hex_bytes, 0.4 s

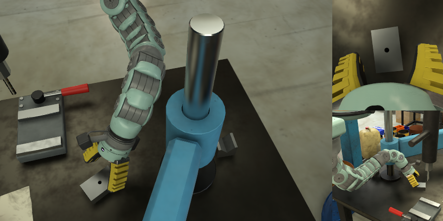R -148 649 304, -44 81 -39, -66 1 75, 69. Camera 703, 0 80 60, 100 0 0

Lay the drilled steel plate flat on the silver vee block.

7E27E68F07EF800818384
